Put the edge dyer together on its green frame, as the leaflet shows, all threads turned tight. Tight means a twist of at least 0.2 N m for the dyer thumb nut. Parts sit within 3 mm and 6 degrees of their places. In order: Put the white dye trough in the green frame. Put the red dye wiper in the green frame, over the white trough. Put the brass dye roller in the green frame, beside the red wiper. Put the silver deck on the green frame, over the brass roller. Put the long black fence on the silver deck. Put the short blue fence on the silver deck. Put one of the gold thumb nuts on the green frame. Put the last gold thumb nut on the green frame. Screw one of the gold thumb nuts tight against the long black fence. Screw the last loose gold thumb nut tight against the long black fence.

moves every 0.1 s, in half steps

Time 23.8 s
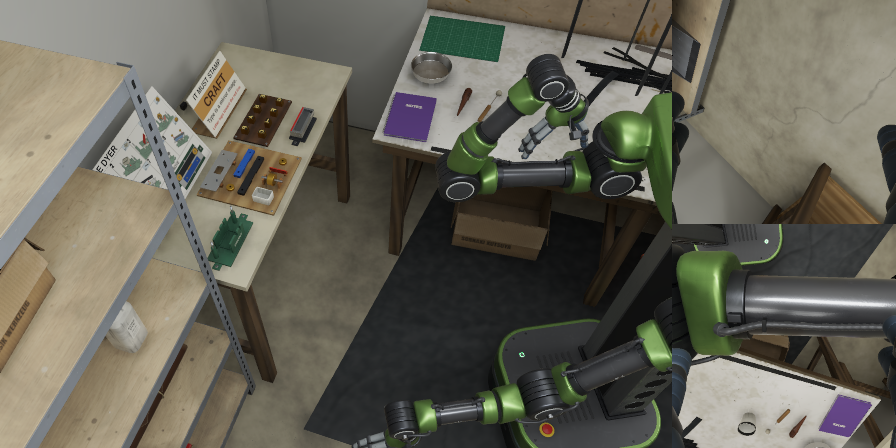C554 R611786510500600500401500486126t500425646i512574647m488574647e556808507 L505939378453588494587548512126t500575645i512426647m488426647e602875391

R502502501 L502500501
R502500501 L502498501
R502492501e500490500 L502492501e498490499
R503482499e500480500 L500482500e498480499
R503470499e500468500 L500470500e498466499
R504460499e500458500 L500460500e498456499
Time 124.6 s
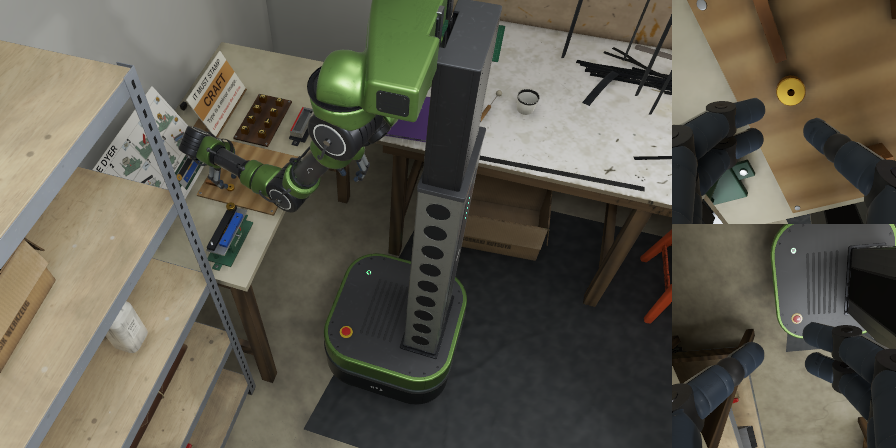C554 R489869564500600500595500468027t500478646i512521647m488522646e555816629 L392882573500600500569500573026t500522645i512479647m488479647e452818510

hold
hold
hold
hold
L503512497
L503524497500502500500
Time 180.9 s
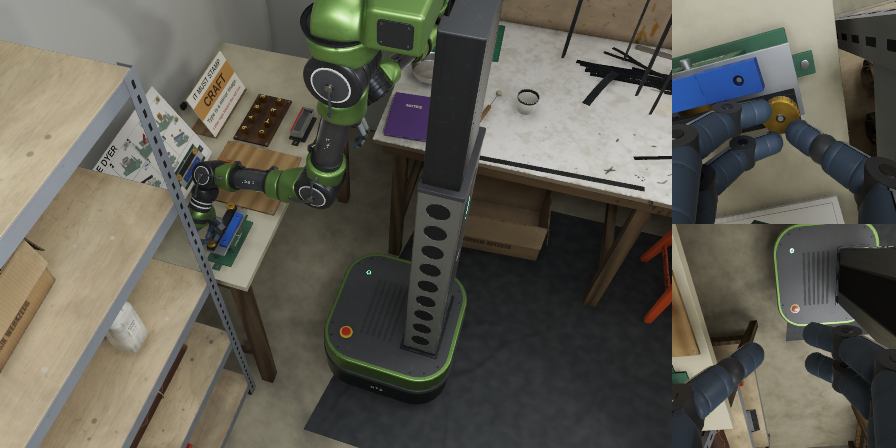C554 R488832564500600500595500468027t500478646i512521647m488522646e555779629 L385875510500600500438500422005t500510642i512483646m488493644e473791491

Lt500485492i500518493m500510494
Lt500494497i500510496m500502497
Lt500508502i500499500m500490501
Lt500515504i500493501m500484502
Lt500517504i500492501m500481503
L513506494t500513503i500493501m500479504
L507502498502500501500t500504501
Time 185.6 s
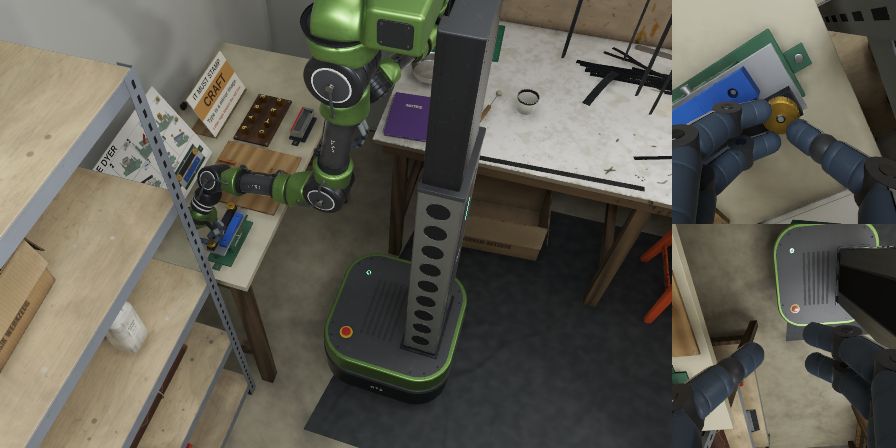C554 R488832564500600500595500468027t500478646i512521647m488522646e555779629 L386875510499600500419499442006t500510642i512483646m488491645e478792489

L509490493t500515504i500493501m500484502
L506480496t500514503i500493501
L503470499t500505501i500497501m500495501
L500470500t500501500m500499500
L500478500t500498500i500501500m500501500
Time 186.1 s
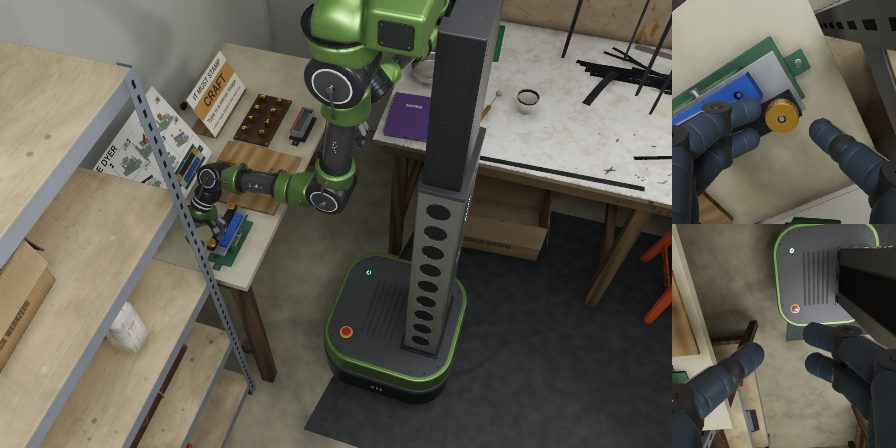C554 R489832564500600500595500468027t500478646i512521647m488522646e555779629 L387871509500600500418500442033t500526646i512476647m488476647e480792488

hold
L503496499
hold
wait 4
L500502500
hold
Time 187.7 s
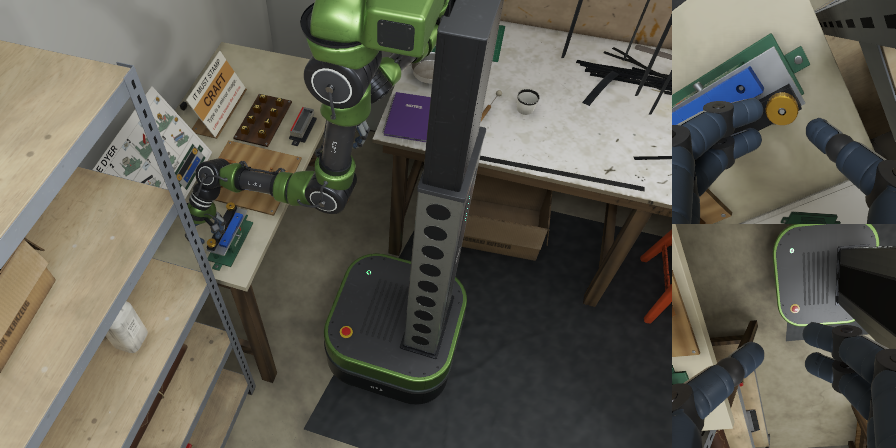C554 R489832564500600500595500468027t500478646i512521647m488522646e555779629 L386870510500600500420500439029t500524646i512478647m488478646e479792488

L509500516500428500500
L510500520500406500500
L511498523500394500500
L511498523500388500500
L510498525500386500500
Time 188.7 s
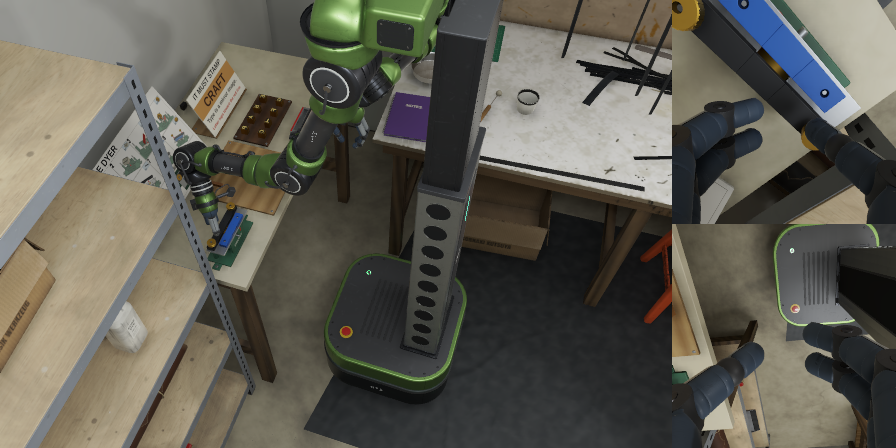C554 R488832564500600500595500468027t500478646i512521647m488522646e555779629 L389870519497600502544503410028t500523646i512478647m488478646e460787498

L513498522524390523500
L515500522521384518500
L513498524518378509500
L511500523515376495500
L508500524509378482500
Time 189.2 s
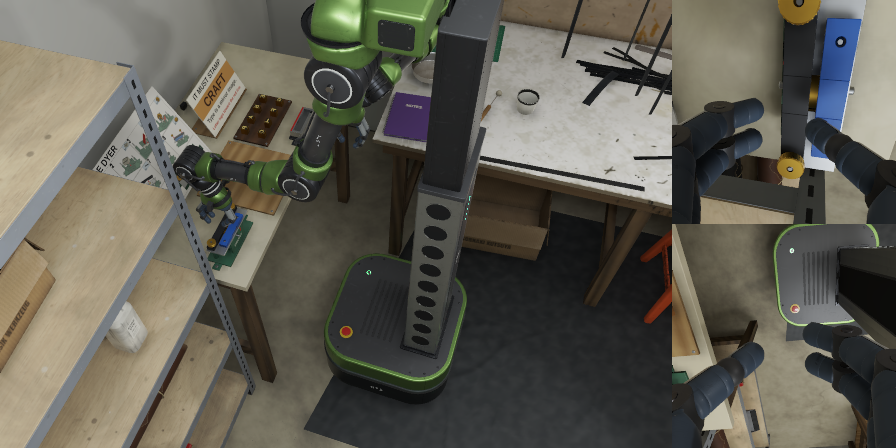C554 R489832564500600500595500468027t500478646i512521647m488522646e555779629 L391870523482598506591519462028t500523646i512478647m488478646e464789495

L508500526504384472500
L508498526501388466500
L510498525501390473500
L513498524502390482500
L513498524501388492500
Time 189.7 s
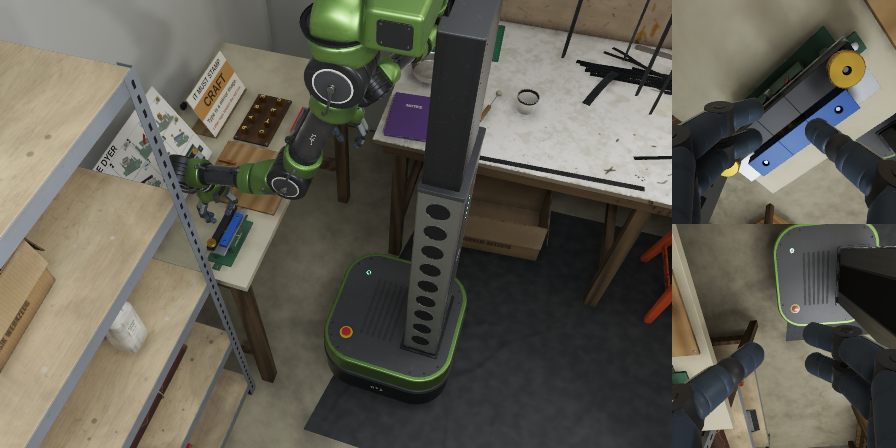C554 R488832564500600500595500468027t500478646i512521647m488522646e555779629 L393870529498600499589502546028t500523646i512478647m488478646e458787495

L513498524501386496500
L513498524503386499500
L512498526502386501500
L512500526502386501500
L512500526502386501500
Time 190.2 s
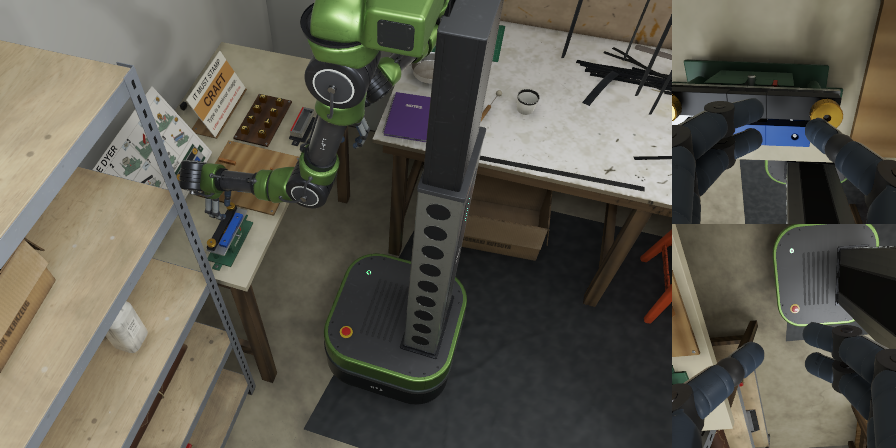C554 R489832564500600500595500468027t500478646i512521647m488522646e555779629 L395869534500600499530501595028t500523646i512478647m488478646e470791491

L512500526502386501500
L512498526502386501500
L512498526501388503500
L512498526501390503500
L511500523501402503500
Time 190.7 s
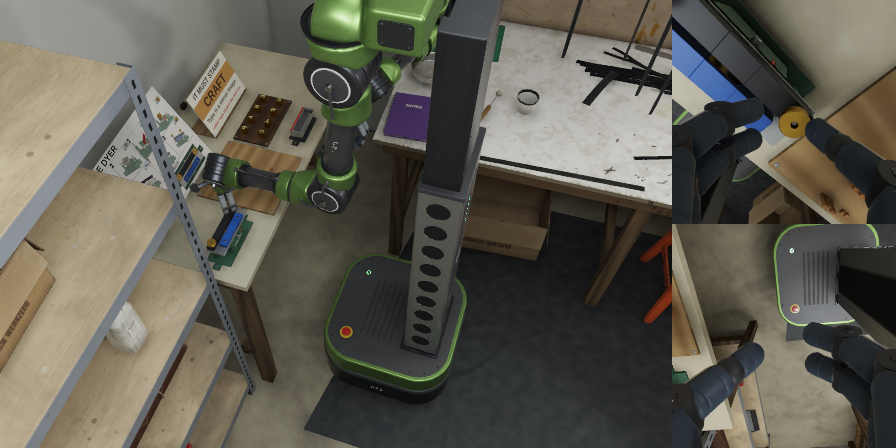C554 R489832564500600500595500468027t500478646i512521647m488522646e555779629 L397869539501600499455501589028t500523646i512478647m488478646e482793488

L508504520502420501500
L505506515502446501500
L504506508502470501500
hold
hold
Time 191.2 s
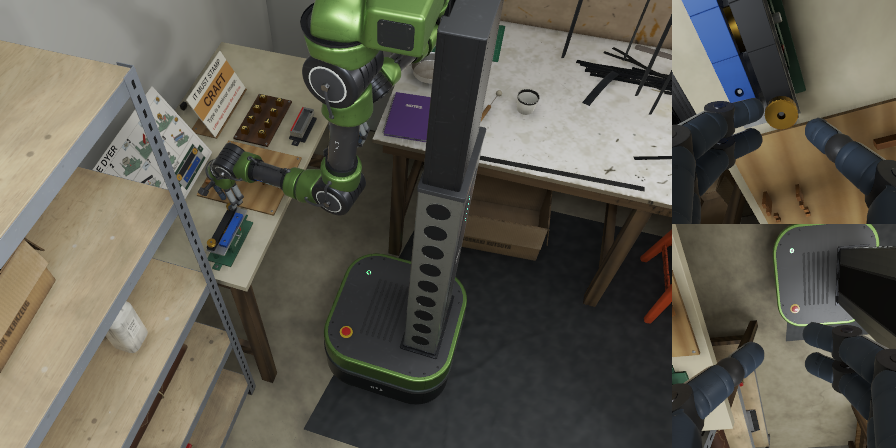C554 R488832564500600500595500468027t500478646i512521647m488522646e555779629 L397870542500600500425500566028t500523646i512478647m488478646e484793487

hold
hold
L503512499
L503522499
L503532499
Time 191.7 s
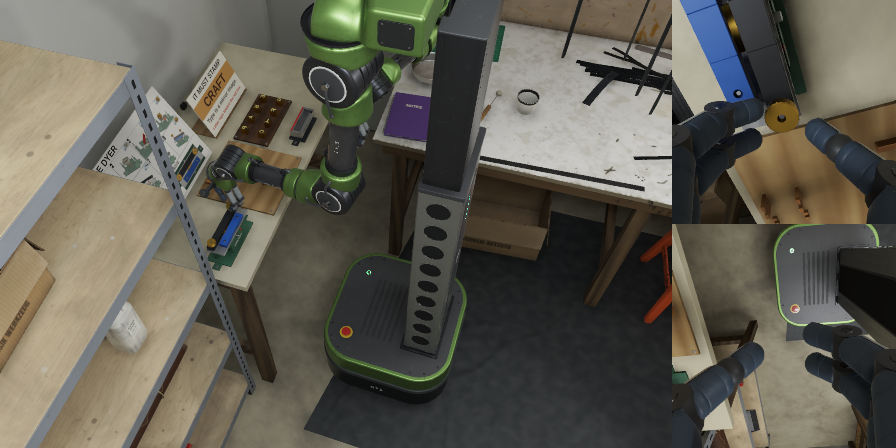C554 R489832564500600500595500468027t500478646i512521647m488522646e555779629 L397871542500600500425500566028t500523646i512478647m488478646e484793488

L503532499
L503524499499498502500
hold
hold
L503502499500500500500
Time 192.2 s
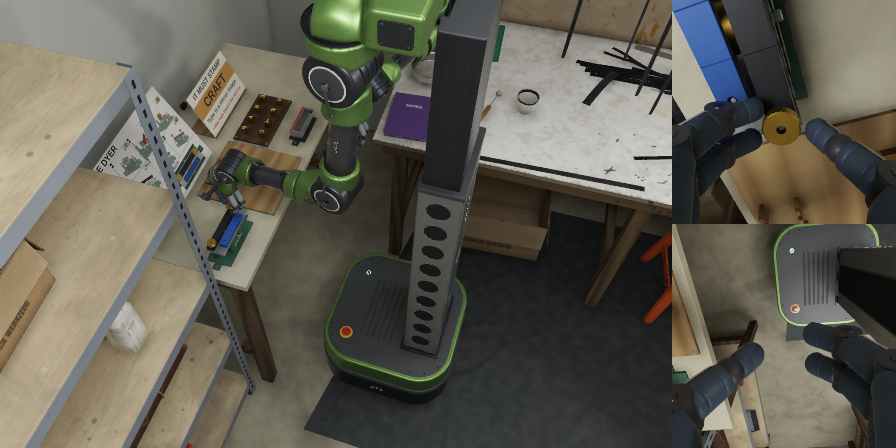C554 R489832564500600500595500468027t500478646i512521647m488522646e555779629 L398876542500600500424500565028t500523646i512478647m488478646e483793488

hold
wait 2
L501500498500502500500t500494500i500505500m500504500
L501500498500504500500
L500498500500510500500t500494500i500505500m500505500
L502500501500518500500i500505500m500505500
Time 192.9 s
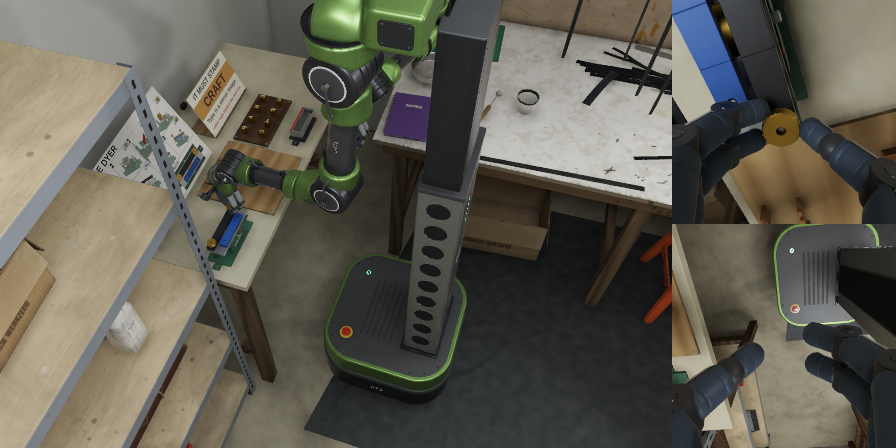C554 R488832564500600500595500468027t500478646i512521647m488522646e555779629 L397876542500600500425500566021t500519646i512482647m488481646e483793488

L503500499500546500500t500500499i500505500m500500501
L504500499500576500500t500495498i500503499m500502499
L504500499500604500500t500488495i500507497m500507497
L504500501502626501500t500485494i500508496m500509496
L504500501502640501500t500486495
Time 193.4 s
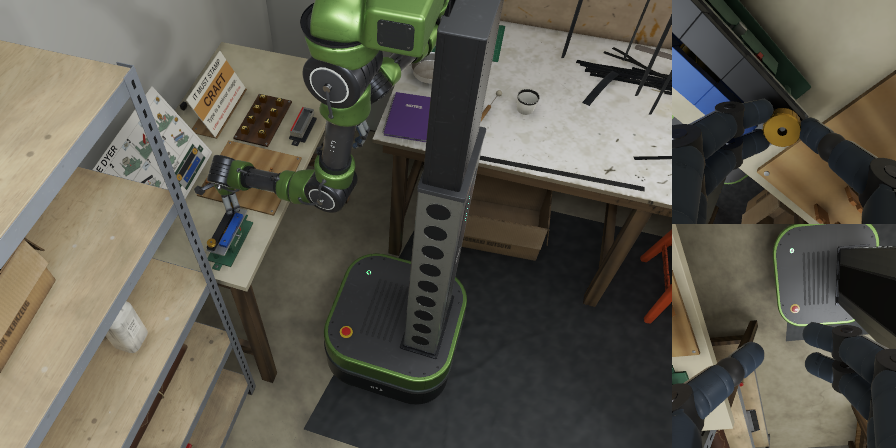C554 R488832564500600500595500468027t500478646i512521647m488522646e555779629 L398876542500600499459501591017t500518645i512484647m488483646e479792490

L504498499503650499500t500485494i500509496
L504498499503652499500t500487496i500508497m500507498
L505498498503654499500
L503498497501654498500t500488496
L503498497501654498500t500486495i500510497m500508498
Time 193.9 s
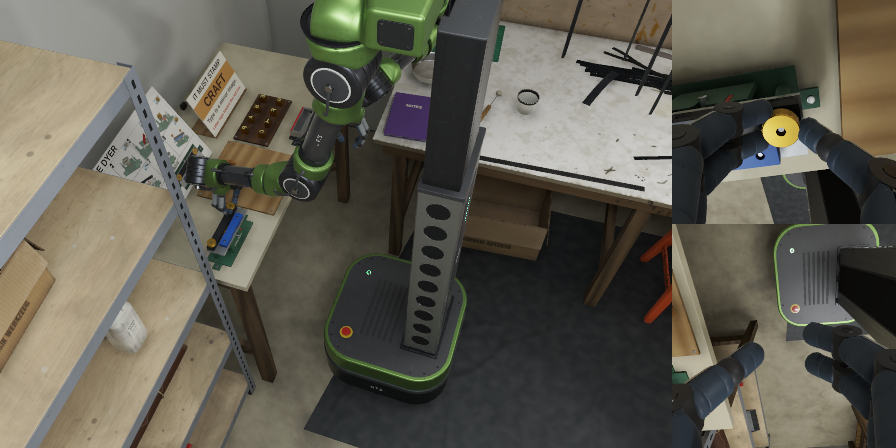C554 R488832564500600500595500468027t500478646i512521647m488522646e555779629 L398876542499600500564501577016t500517645i512484646m488483646e463788496

L504498495499654497500t500485494i500511496m500510497
L504498495499654497500t500484493
L502498494498654499500i500511496m500510496
L502498494498654499500
L502498494498654499500
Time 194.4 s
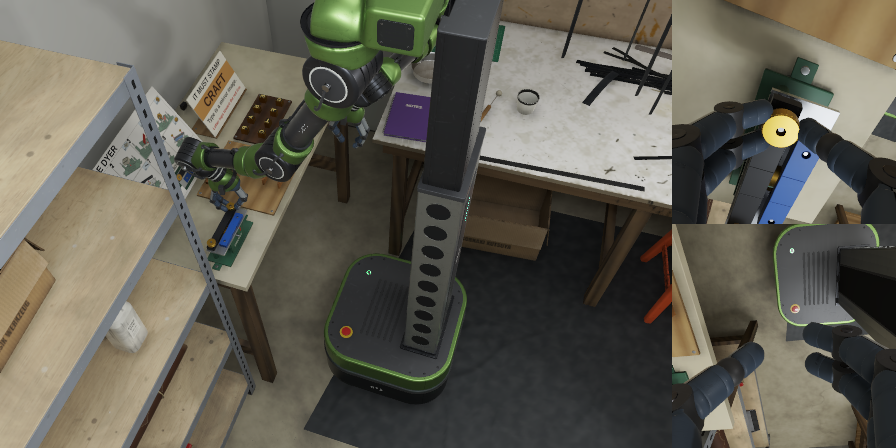C554 R488832564500600500595500468027t500478646i512521647m488522646e555779629 L398876542500600501598501482016t500517645i512484646m488484646e450781506

L499498496498654499500
L499498496497654501500
L499498497499654502500t500486495i500510496m500509497
L499498497499654502500t500485494i500512496m500510497
L499498497499654502500
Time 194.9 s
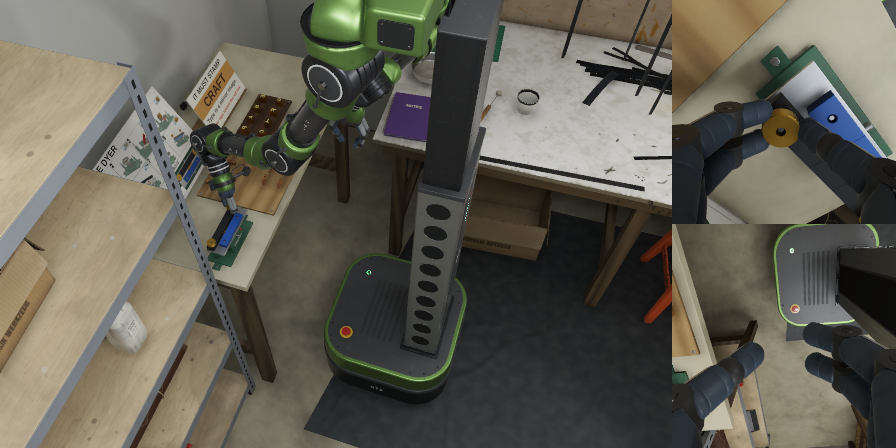C554 R489832564500600500595500468027t500478646i512521647m488522646e555779629 L398876541500600501534501406016t500517645i512484646m488483646e456783510

L498498499497654501500
L498500499497654501500t500486494i500510496m500509497
L498500499499654502500t500484494i500512496m500510497
L500500500499654502500
L500498500501654503500
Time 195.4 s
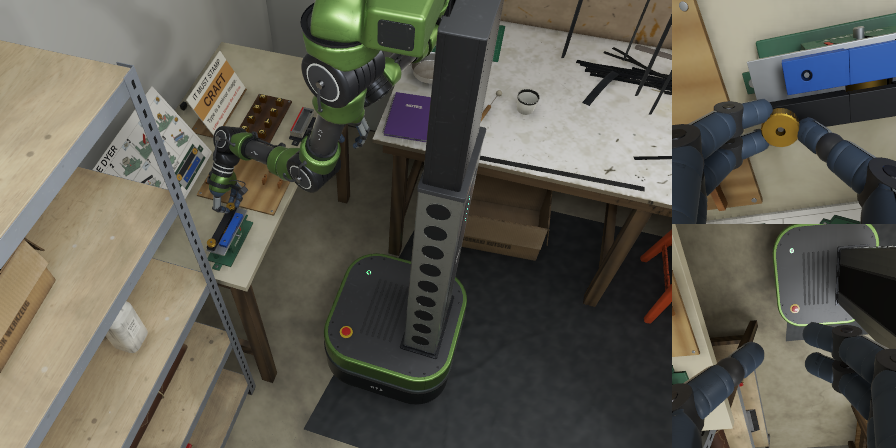C554 R489832564500600500595500468027t500478646i512521647m488522646e555779629 L397876541501600500435501424016t500516645i512484646m488483646e471790501

L501500503499654502500t500485494i500512495m500510496
L501500503501648503500
L502500501501634503500
L502498501503620503500
L502498501503596503500
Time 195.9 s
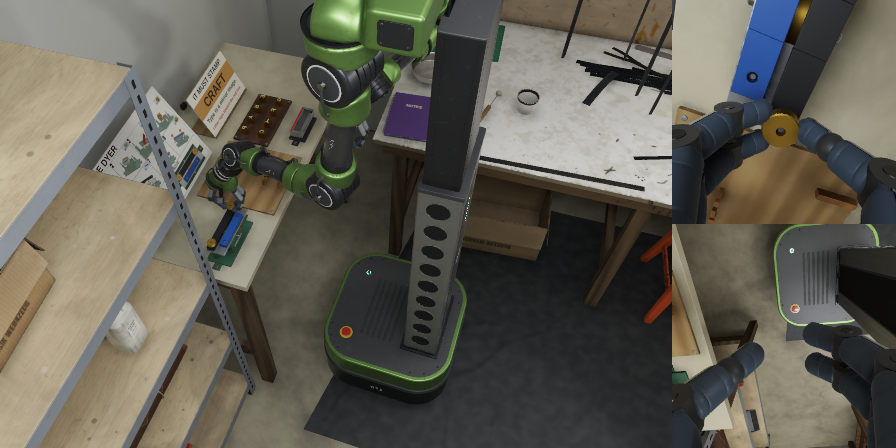C554 R488832564500600500595500468027t500478646i512521647m488522646e555779629 L397876542501600499401501513016t500517645i512484646m488483646e481793490

L502498501503562503500
Lt500487495i500511496m500509497
Lt500490496i500508497m500507498
hold
Li500509497
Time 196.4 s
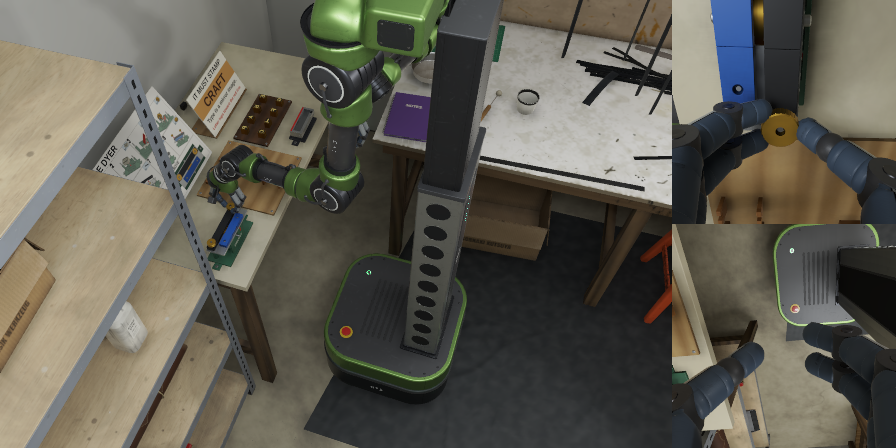C554 R488832564500600500595500468027t500478646i512521647m488522646e555779629 L397876542500600500408500539016t500517645i512483646m488483646e483793489

Lt500492497i500507497m500506498
L503500499500496500500t500497499i500503499m500502499
L503500499500490500500t500501500i500499500m500499500
L504500499498464499500t500502500i500498500m500498500
L504500499498432499500t500503500i500497500m500497500
L503500499500404500500t500503500i500497500m500497500
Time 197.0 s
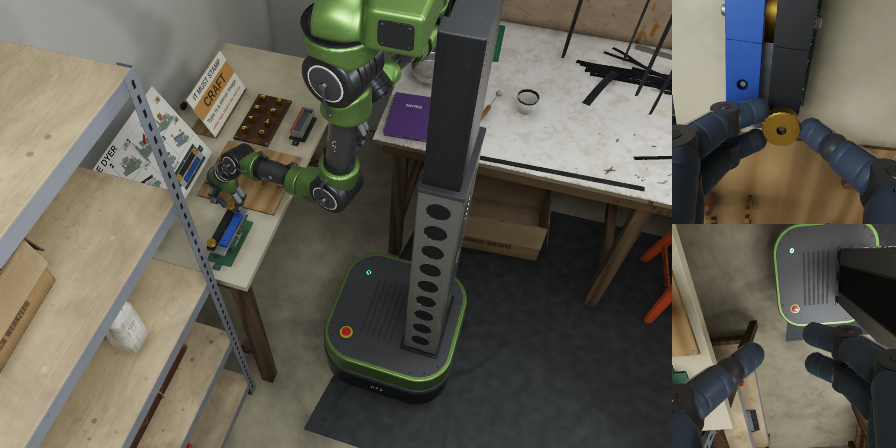C554 R489832564500600500595500468027t500478646i512521647m488522646e555779629 L398876542501600500403501524021t500520645i512481646m488481646e483793489

L501500496500380500500m500498500
L499500496499362502500
L499498497499352502500
L501498498499346504500t500501500
L501498498499346502500
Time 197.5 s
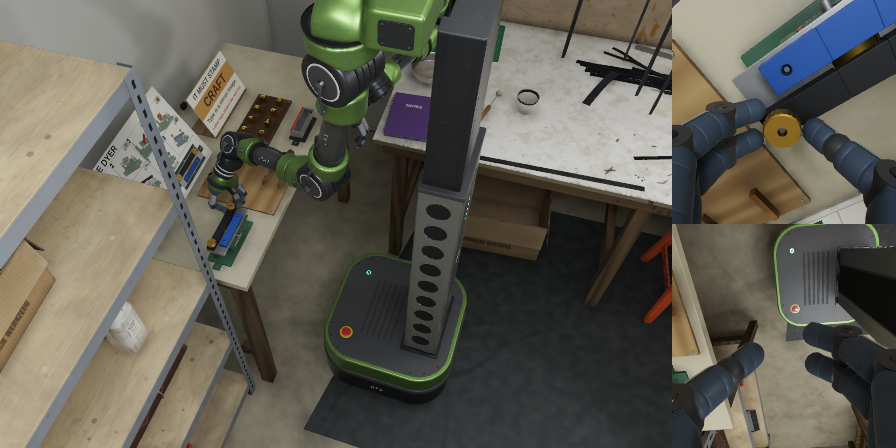C554 R489832564500600500595500468027t500478646i512521647m488522646e555779629 L398876541501600501421501438025t500522645i512479646m488479646e474791498

L503498497497344501500
L503498497498346499500t500501500i500499500
L505498498499346497500m500499500
L505498498499346497500
L505498498499346497500
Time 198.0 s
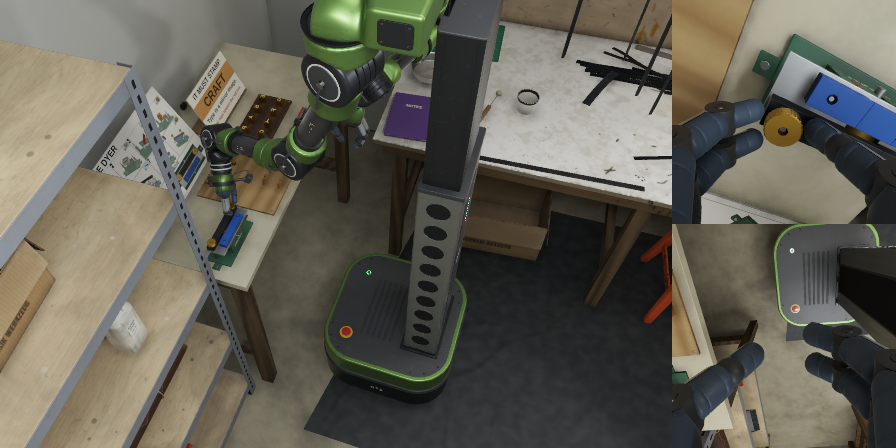C554 R488832564500600500595500468027t500478646i512521647m488522646e555779629 L398876541499600501515501401027t500523645i512478647m488478646e459784509

L505498498499346497500
L505498498501346498500
L505496498501344498500
L505496498501344498500
L503498497501346498500
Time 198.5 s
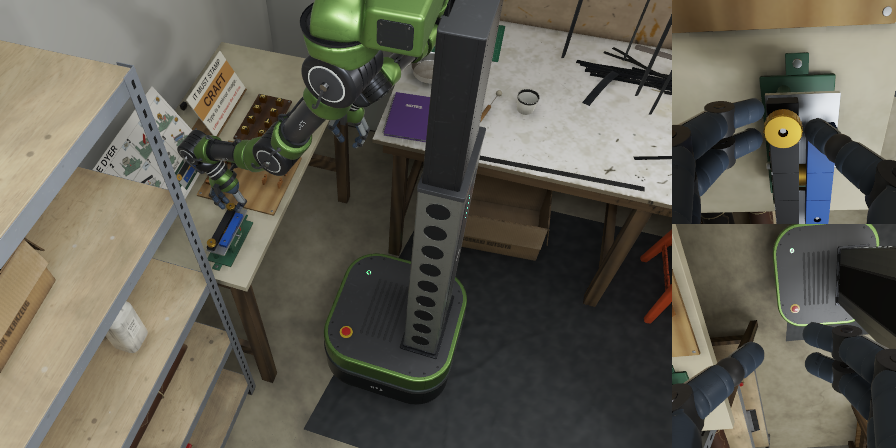C554 R488832564500600500595500468027t500478646i512521647m488522646e555779629 L398876542499600500594501465028t500523645i512478647m488478646e450781508

L503498499501346498500
L504500499501346498500
L504498501501346498500
L504498499500346500500
L503498499502346501500
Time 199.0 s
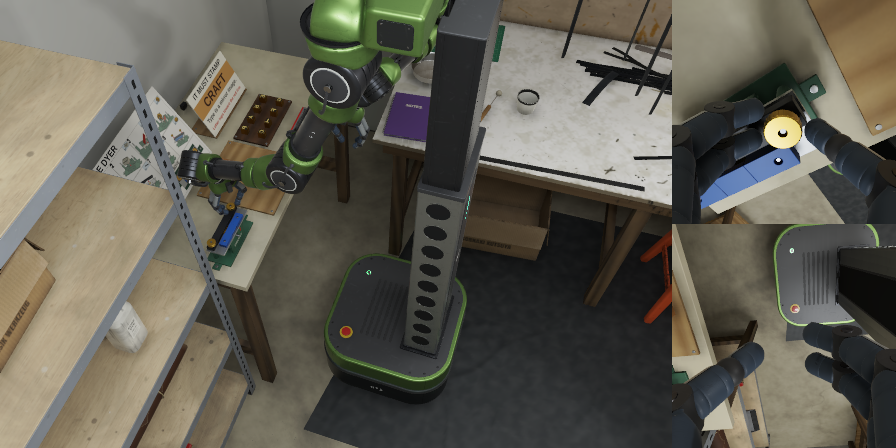C554 R488832564500600500595500468027t500478646i512521647m488522646e555779629 L398876542500600499576501564028t500523645i512478647m488478646e459787498

L503498499502344501500
L503500499502344501500
L503500499502346501500
L501500498501350503500
L500498500501362503500
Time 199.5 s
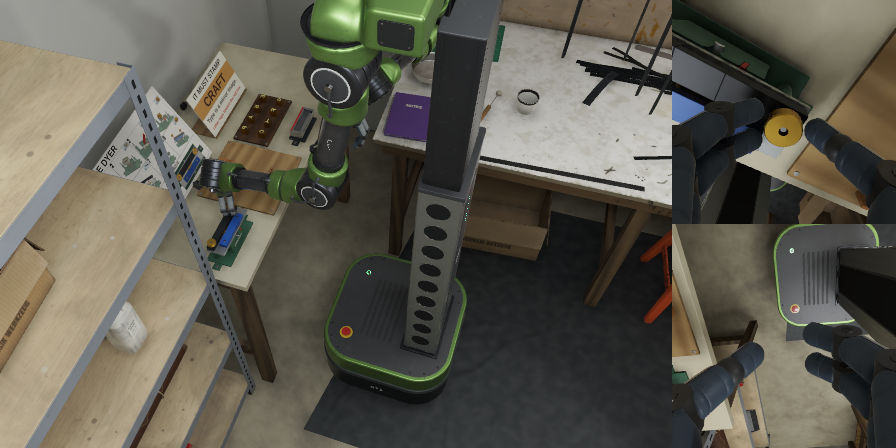C554 R489832564500600500595500468027t500478646i512521647m488522646e555779629 L398876542501600499481502598028t500523645i512478647m488478646e476792490

L499498502501376504500
L499498502501398504500
L499500502503432503500
L501500503503464503500
L502500501
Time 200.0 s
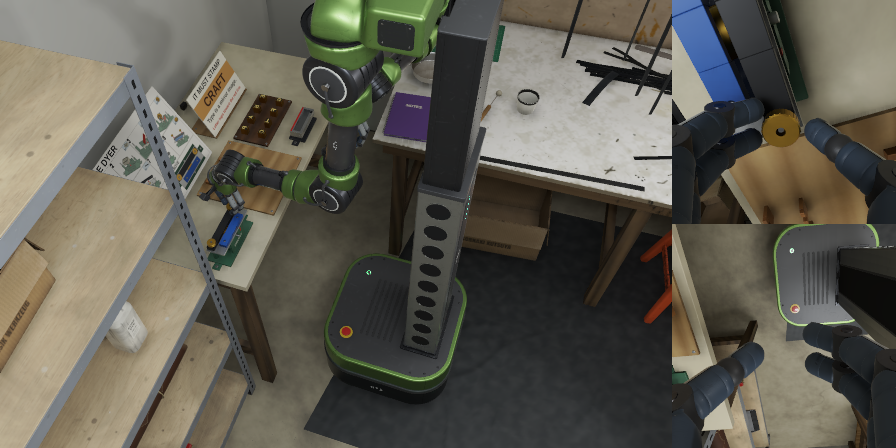C554 R489832564500600500595500468027t500478646i512521647m488522646e555779629 L397876542500600500425500567028t500523645i512478647m488478646e483793488

hold
hold
L503500499500502500500t500498500i500501500m500501500
L503500499500504500500t500495500i500505500m500505500
L503500499500510500500
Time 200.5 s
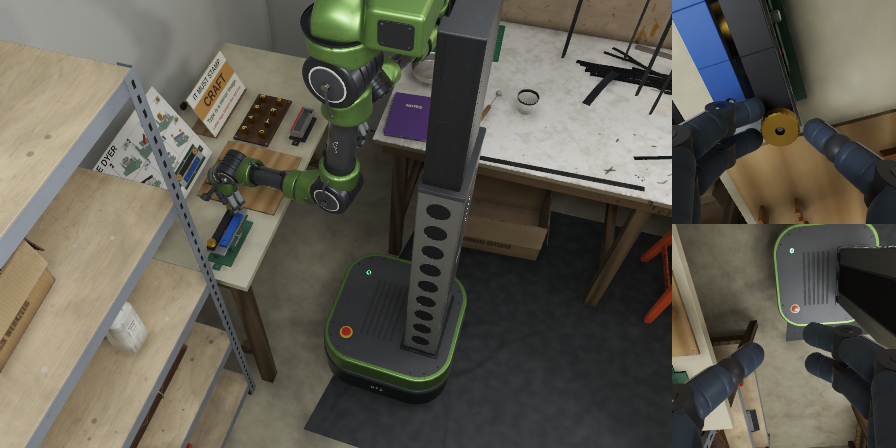C554 R488832564500600500595500468027t500478646i512521647m488522646e555779629 L397876542500600500425500566025t500521645i512479647m488479646e483793488

L503500499500518500500t500495500i500505500
L503500499498544499500t500495500i500505500m500500501
L504500499498572499500t500499500i500501500m500501500
L504500499500600500500t500494497i500504498m500505498
L504502499500622500500t500488494i500509496m500510496
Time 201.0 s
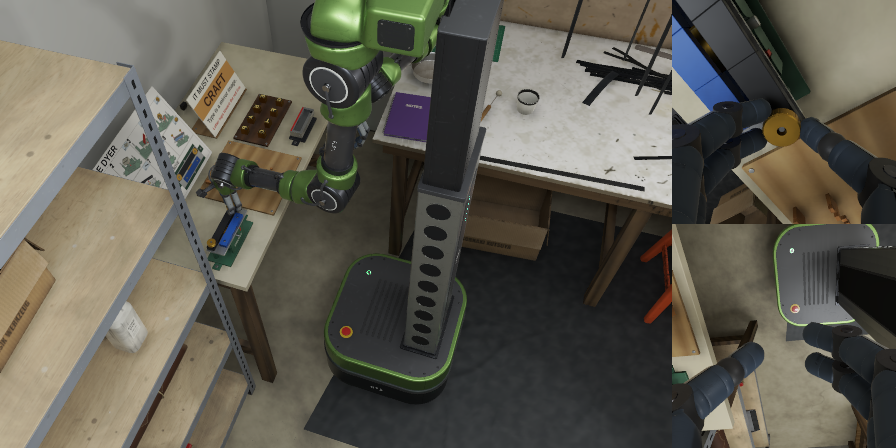C554 R488832564500600500595500468027t500478646i512521647m488522646e555779629 L398876542500600499450501587019t500519646i512483647m488482647e481792489

L504500499503638499500t500483492i500512495m500512495
L504500499503648499500m500510496
L505498498503652499500t500485494m500510497
L505498498503654499500
L505498498501654498500
